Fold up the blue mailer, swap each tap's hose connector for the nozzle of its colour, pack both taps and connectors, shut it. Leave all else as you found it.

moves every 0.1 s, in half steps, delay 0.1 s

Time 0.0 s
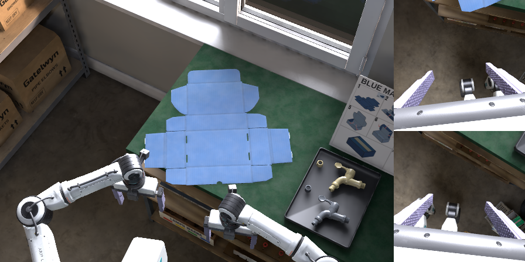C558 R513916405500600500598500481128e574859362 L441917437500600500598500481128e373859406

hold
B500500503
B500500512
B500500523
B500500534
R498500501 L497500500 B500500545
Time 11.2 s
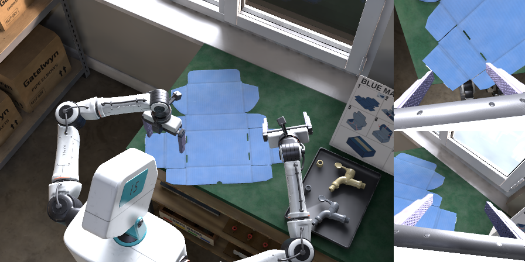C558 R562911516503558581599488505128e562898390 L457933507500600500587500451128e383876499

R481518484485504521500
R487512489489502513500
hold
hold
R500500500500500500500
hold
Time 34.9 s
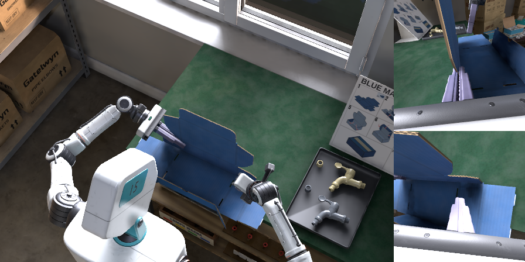C558 R525937463472582550576551459000e567898363 L474938506583534455452500412002e363928488

R581504503515498531500
R563508512515500531500
R542512531513500525500
R527514552510500517500
R517514564507498517500
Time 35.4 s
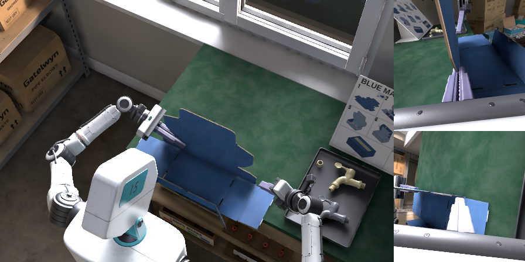C558 R543939469450562560557576469000e566904355 L474938506583534455452500412002e363928488

R510514562506500515500e501522559
R487514551e499512543
R463508541503502500500e498508528
R451508531e498506518
R452506515
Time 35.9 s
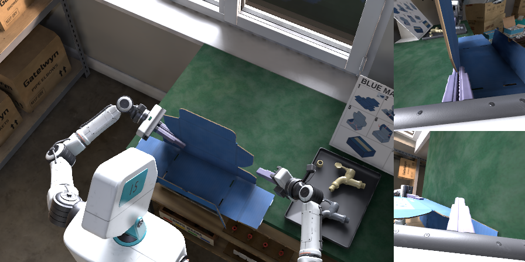C558 R538942482445556562551581472000e565908366 L474938506582534455452500412002e363928488

R467506475502500503500
R476510436505500506500
R466510429506502508500
R443508445506502508500
R420510471
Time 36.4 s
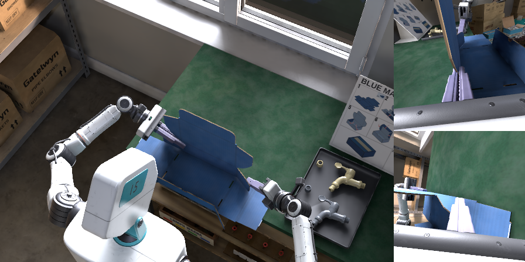C558 R529944471444551565547584474000e565907354 L474938506582534454451500413002e363928488

R409508497
R419506521498498501500e504506536
R440500541
R461500553
R477500554
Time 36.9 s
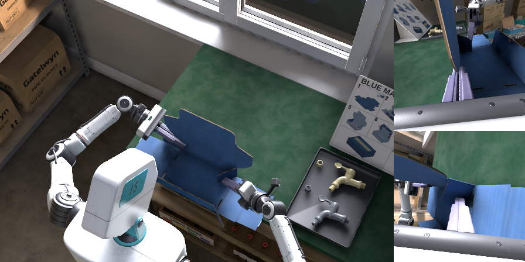C558 R508945476443550565546585475000e565909360 L474938506582534455452500412002e363928488

R492500543
R499500530
R502500516
hold
hold
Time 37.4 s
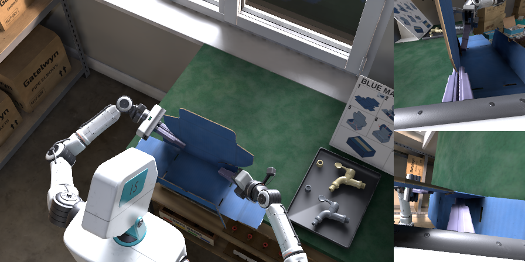C558 R507945483442550564546585475000e565911367 L474938507583534455452500412002e363928488

hold
hold
hold
R503502500
hold
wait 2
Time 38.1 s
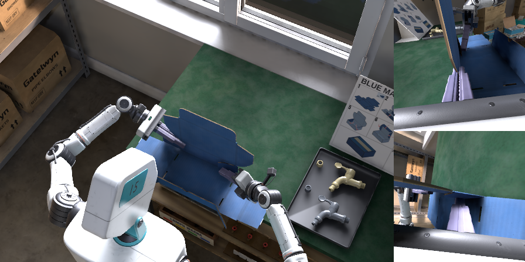C558 R507945483443550565546585475000e565911367 L474938507583534455452500412002e363928488

R511492467498498501500
R524480438497494502500
R533460447498492504500
R532440469496490505500
R517426468494486505500
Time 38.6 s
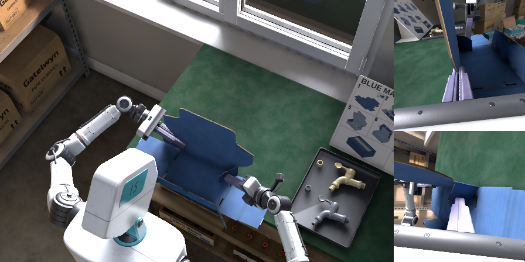C558 R514937473438550561545586475000e565907357 L474938507583534455452500412002e363928488

R500426456492482506500
R488454442492486506500
R482486431495490504500
R477500420496490505500
R474500416496490505500
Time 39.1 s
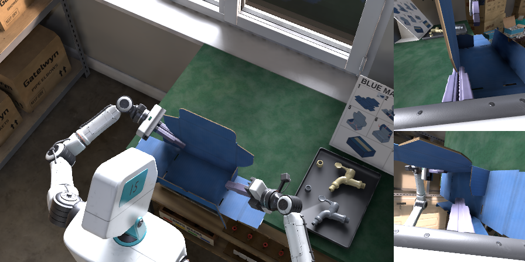C558 R511926455430550550544586475000e565902347 L474938507583534455452500412002e363928488

R474500416495490504500
R473502418495490504500
R475508422496492501500
R478516425496494501500
R482526437496494501500
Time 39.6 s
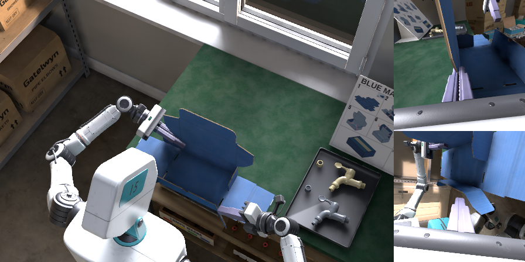C558 R504928433426551543544586475000e559892329 L474938507583534455452500412002e363928488

R486538453497494500500
R496560474
R508576494
R531558529
R549530561
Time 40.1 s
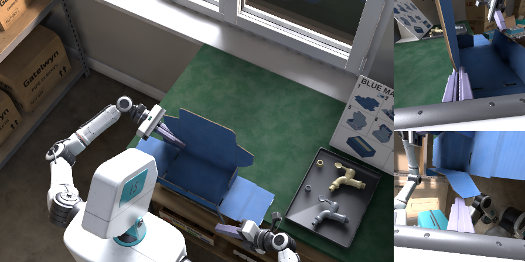C558 R505943429424551541545586476000e559893328 L474938507583534455452500412002e363928488

R558516569
R552510569e521540564
R532508575e519536570 L500506500
R508508586e516536580
R477506578e510532572
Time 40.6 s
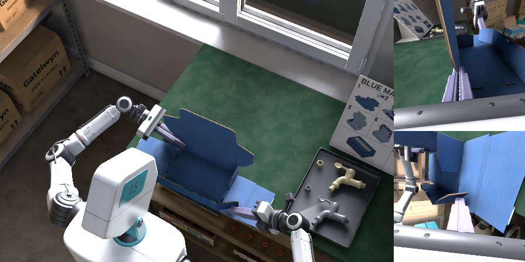C558 R515946447424551540545586476000e564903343 L474938507583534456453500412002e363928488

R455500564e506518560
R442498547e503512545
R436498527
R436500504
R441500491
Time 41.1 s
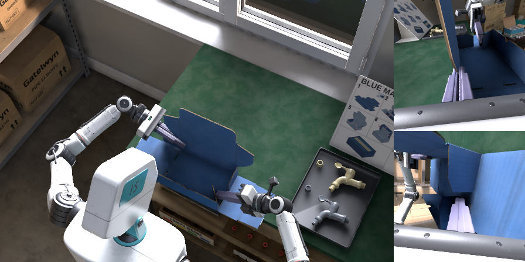C558 R501946460425552540545586475000e565909359 L474938507583534455452500412002e363928488

R457500484
R474500484
R487502489
hold
hold
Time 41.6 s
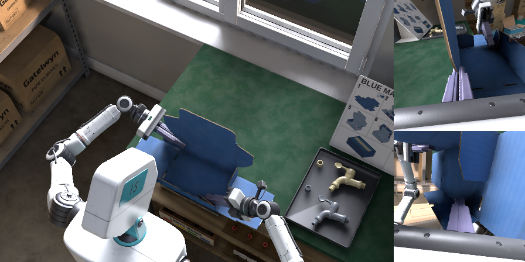C558 R493946457425552541545586475000e565909357 L474938507582534455452500412002e363928488

hold
R537492510
R569478514
R566456499
R542438480
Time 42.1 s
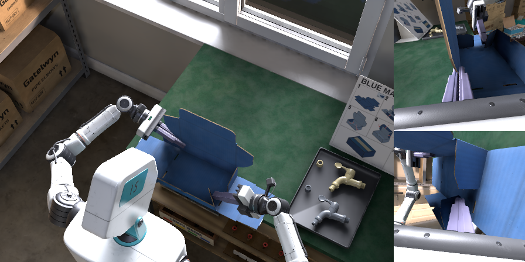C558 R504941458425551541545586475000e565907356 L474938507582534455452500412002e363928488

R505426466
R474426460
R462456454
R464488450
R468500452
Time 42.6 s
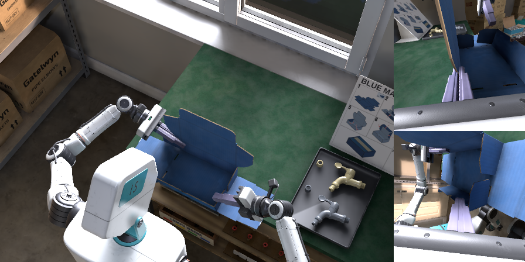C558 R500927448425552541546585475000e565901348 L474938507582534455452500412002e363928488

R472508458
R480536472
R488560487
R500546507
R509520523
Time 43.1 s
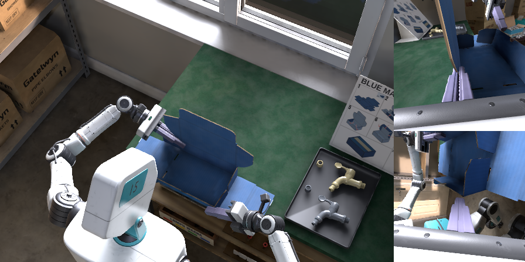C558 R495936441425551541545586475000e563900340 L474938507582534455452500412002e363928488

R515506528e507508527
R519502526e506500523
R525498504502502499500e499496491
R531496478503504500500e490484463
R541494465503506500500
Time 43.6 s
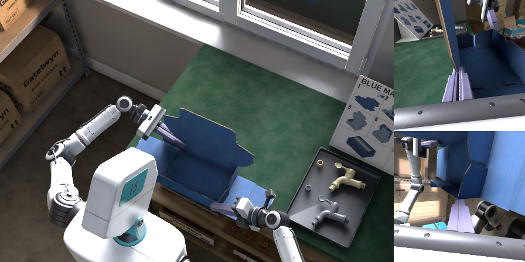C558 R501936443425551542545586476000e563899340 L474938507583534455453500412002e363928488

R553492467503506500500
R566494475504506499500
R582494483506510498500
R595494488507510500500
R599496487506510501500
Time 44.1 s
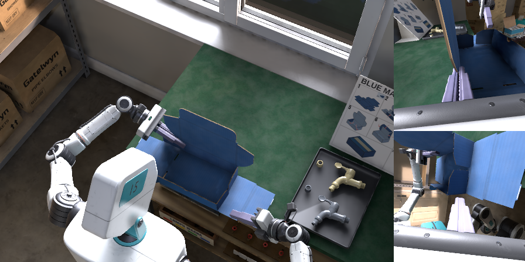C558 R518935436429549550544587476000e559893329 L474938507583534455452500412002e363928488

R591498489504510499500
R575502491506510498500
R557520491
R542540487500504500500
R531564485
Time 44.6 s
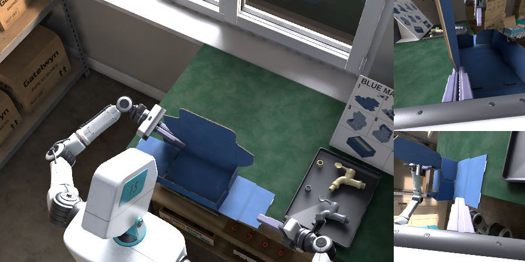C558 R539937433433547557542588477000e557891326 L474938507583534455452500412002e363928488

R527580483
R519576486500502497500
R507564493
R474544512
R445524530
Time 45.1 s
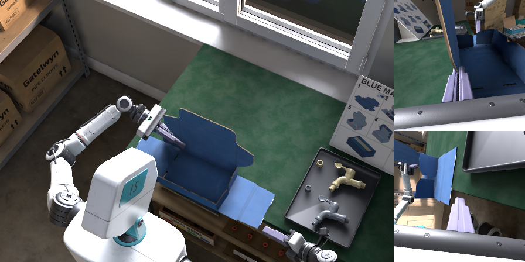C558 R544956430434547559542588477000e559894328 L474938507583534455452500412002e363928488

R433508536
R435498537
R445490530
R452478525
R462454523
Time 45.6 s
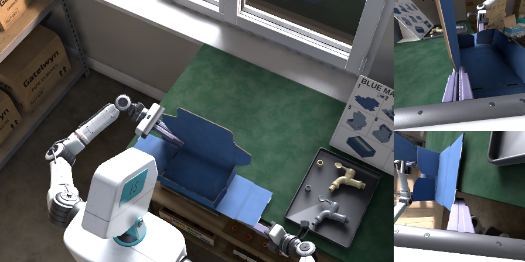C558 R529956438435548559543587476000e560896330 L473938509583534456452502412002e363928488

R468432521500496503522
R473434532496494501500
R474442549494488502540
R464456566492484503540e530538579
R462476577490486503529
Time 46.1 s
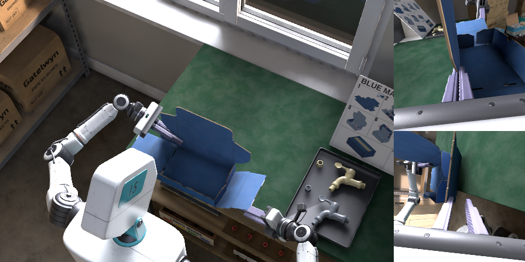C558 R524939445431549554544587477041e561896332 L472938510584535458455502411002e362927488

R465478575488488501500
R461478565489490498506
R453476558490490497500
R452478550493492497500
R468486531
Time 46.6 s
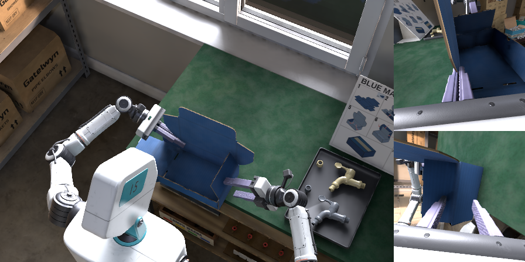C558 R513932462426553541547585475064e566903358 L474938507583533456453500412002e362928488

R488496511
R497500502
hold
hold
hold
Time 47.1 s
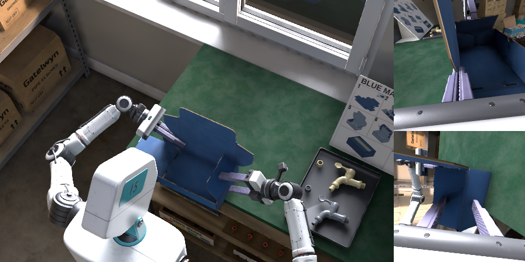C558 R510931465426554540547584474064e566904363 L474938507583534455452500412002e363928488

R496506501491500487500
R492510503484500475500
R491510504483500470500e502466540
R494510505483500470497
R495510504483500470500
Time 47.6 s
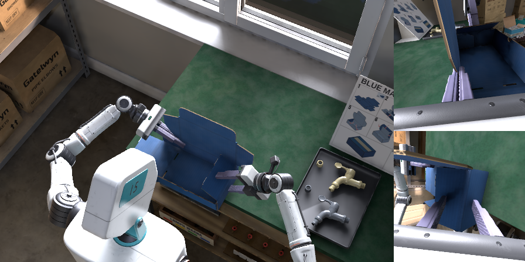C558 R509933466439572533563569465064e567898372 L474938507583534455452500412002e363928488

R494510502483500470500
R497512500482498468500
R498512501483498470497
R500512500483500470500
R502514499483500470496
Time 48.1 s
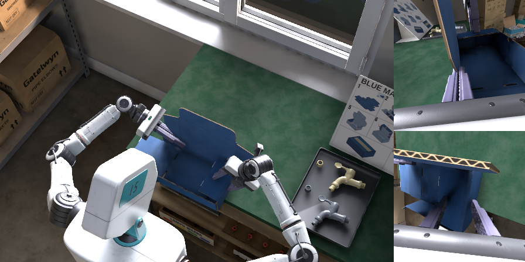C558 R508935466460589521578546458058e565891383 L474938507583534455452501412002e363928488

R500518500483500470500
R502520499483500470497
R503518498483500470500
R504516499485500472495
R504512499489500478500
